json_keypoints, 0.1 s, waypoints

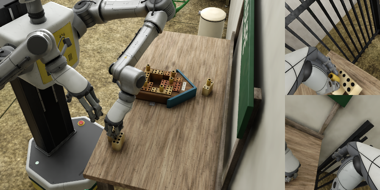R 516 -226 311, 0 0 -100, 100 0 0, 104, tips 9 -10 133, 25 112 135, 7 113 135, -11 113 131. L 524 -103 68, 0 0 -100, 0 100 0, 13, tips 16 -36 135, 26 -65 136, 7 -65 135, -11 -43 71. Camera 1049 -650 994, -42 58 -70, 82 58 -1
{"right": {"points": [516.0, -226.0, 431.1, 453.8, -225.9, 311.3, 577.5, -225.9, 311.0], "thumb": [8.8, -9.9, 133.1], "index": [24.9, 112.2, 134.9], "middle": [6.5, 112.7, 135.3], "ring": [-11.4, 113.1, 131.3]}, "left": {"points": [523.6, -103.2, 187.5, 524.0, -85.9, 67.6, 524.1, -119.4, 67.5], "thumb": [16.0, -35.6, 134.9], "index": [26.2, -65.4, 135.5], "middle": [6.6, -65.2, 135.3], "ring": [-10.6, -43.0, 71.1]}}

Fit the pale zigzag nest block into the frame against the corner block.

{"right": {"points": [515.8, -225.6, 431.3, 453.8, -225.7, 311.4, 577.5, -225.6, 311.2]}, "left": {"points": [524.3, -102.3, 187.7, 524.0, -92.3, 67.7, 524.0, -112.3, 67.7], "thumb": [17.0, -42.7, 132.9], "index": [26.1, -61.9, 135.4], "middle": [6.7, -62.4, 134.8], "ring": [-10.6, -43.1, 71.1]}}
